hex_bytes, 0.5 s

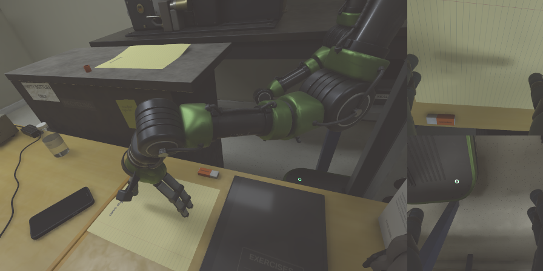R 286 631 745, 13 99 3, -90 10 43, 126, tips 0 -75 146, 12 74 147, -12 74 147. L -161 403 294, 0 100 0, -92 0 39, 126, tips 0 77 144, 12 -75 146, -12 -75 146. Camera 1219, -8 60 79, 99 13 0

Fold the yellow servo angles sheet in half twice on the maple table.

8008008008008008000008008008008008008008008008007FA7EC8998008008000058008697BB8007967BD8007957BD
